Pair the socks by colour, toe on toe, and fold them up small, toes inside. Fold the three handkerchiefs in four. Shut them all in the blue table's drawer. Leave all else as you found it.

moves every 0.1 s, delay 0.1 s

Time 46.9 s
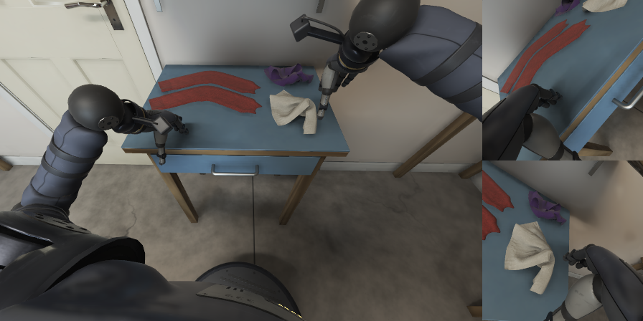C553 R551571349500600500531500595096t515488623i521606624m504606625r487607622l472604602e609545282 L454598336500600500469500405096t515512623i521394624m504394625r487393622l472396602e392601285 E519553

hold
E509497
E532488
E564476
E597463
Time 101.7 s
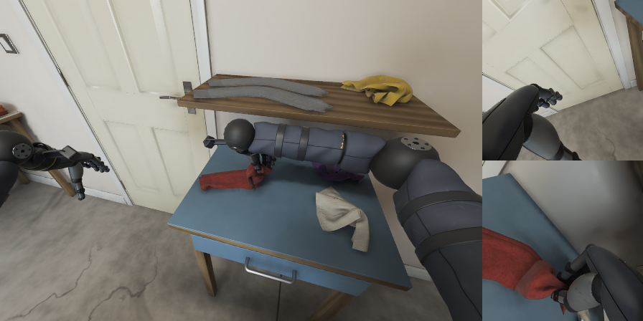C539 R517601369527596501527491596003t516532625i521550626m504550627r488547622l472549609e573554315 L387603353500600500501500400096t515512623i521394624m504394626r487393622l472398604e376593260 E500538

hold
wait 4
R492502503500498498500
R484504506499495497500
R480505507499494496500
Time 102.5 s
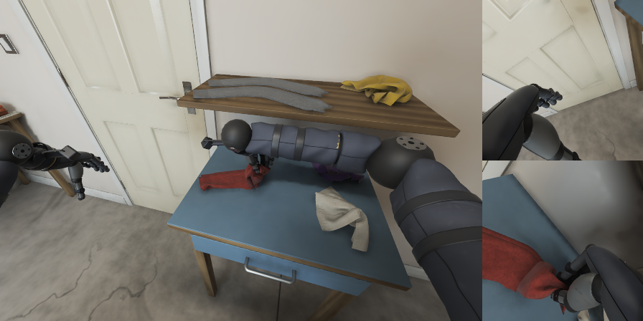C539 R513602370529596501523491597003t516532625i521550626m504550627r488547622l472549609e569554316 L387603353500600500501500400096t515512623i521394624m504394626r487393622l472398604e376593260 E500538

R481505506500494496500
R481505506500494496500
R482505506499494496500
R481506507499494496500
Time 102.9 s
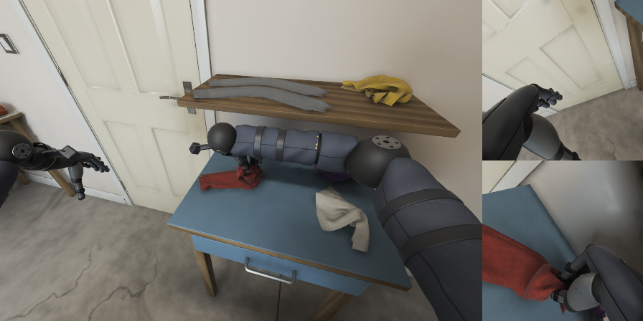C539 R505604373535594503514491599003t516532625i521550626m504550627r488547622l472549609e560554316 L387603353500600500501500400096t515512623i521394624m504394626r487393622l472398604e376593260 E500538

R481506507500494497500
R483508506500495497500
R485510505500495498500
R486511504500495498500
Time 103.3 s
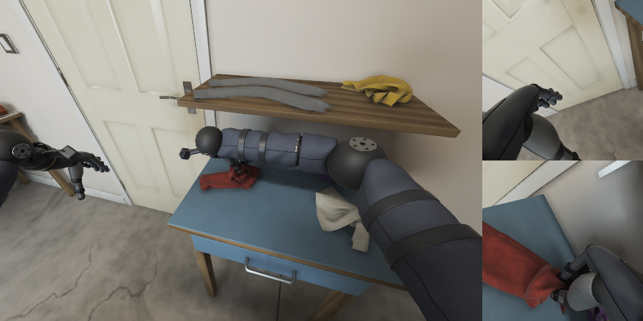C539 R498607376539592505506492599003t516532625i521550626m504550627r488547622l472549609e552556316 L387603353500600500501500400096t515512623i521394624m504394626r487393622l472398604e376593260 E500538

R486512505500494498500e487514499 Le500500500
R486512505500495498500e488518498
R486512505500495498500e486513498
R489511504501495499500e492510498
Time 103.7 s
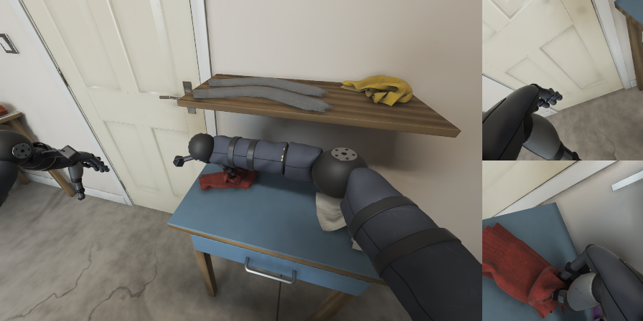C539 R492612378542591508498492600003t516532625i521550626m504550627r488547622l472549609e546561315 L387603353500600500501500400096t515512623i521394624m504394626r487393622l472398604e376593260 E500538

R493512502501496500500e496508499
R495512501501497500500
R496512501500497500500
R497507501
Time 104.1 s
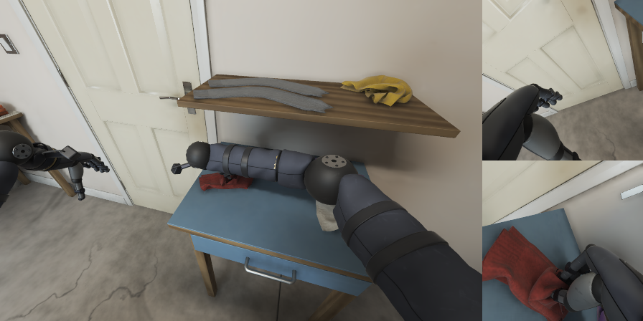C539 R489618379542590511492491599003t516532625i521550626m504550627r488547622l472549609e544564315 L387603353500600500501500400096t515512623i521394624m504394626r487393622l472398604e376593260 E500538

R499502500500499500500
hold
R501499500
hold
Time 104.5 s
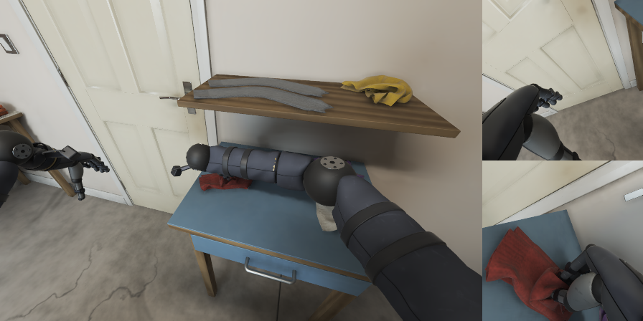C539 R489619379542590511492491599003t516532625i521550626m504550627r488547622l472549609e544565315 L387603353500600500501500400096t515512623i521394624m504394626r487393622l472398604e376593260 E500538

hold
R500500500
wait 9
R500499500500500501500t500514496i499493498m500498498r499503500l499502501
R500499500500500502500t499500498i500508501m500511500r499512501l497515503
R501499500500500502500t499484500i500524502m500525501r498529502l498529502
R501499500500500502500t499477499i500533500m501527500r500534500l500530500
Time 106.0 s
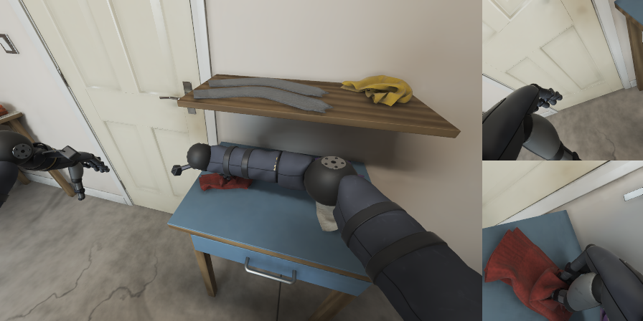C539 R489618379540591511492491599007t516532625i521553626m503556626r487554623l470558612e545565315 L387603353500600500501500400096t515512623i521394624m504394626r487393622l472398604e376593260 E500538

R501499500500500502500t499479500i500527498m501517499r501523499
R501499500500500502500m500513498r502512498l502509498
R501499500500500502500r501504499l502506498
R500499500499500502500t500499500
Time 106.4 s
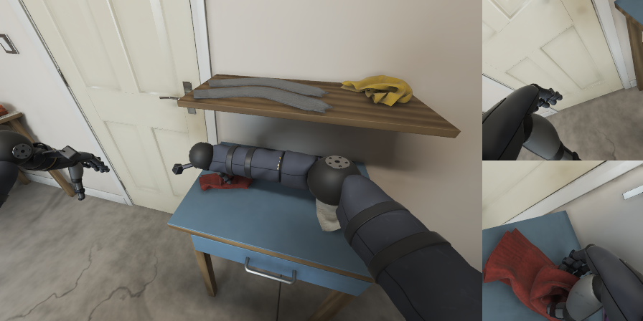C539 R489618379537592511492491599058t515510625i521584626m504581626r488584622l471583610e547565315 L387603353500600500501500400096t515512623i521394624m504394626r487393622l472398604e376593260 E500538

R500499500
R501499500500499502500
hold
R500499500500500502500
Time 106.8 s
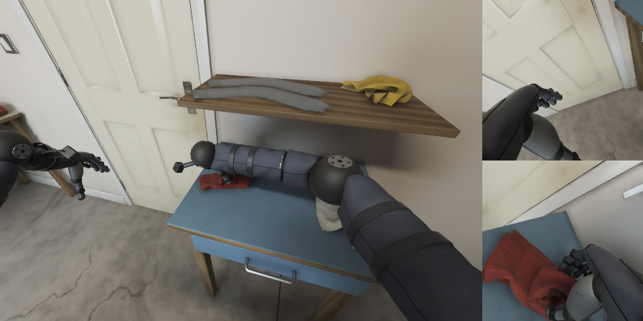C539 R489618379535593511491491599060t515509625i521585626m504585625r488585622l472587609e548564316 L387603353500600500501500400096t515512623i521394624m504394626r487393622l472398604e376593260 E500538

hold
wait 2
R501500500
hold
hold
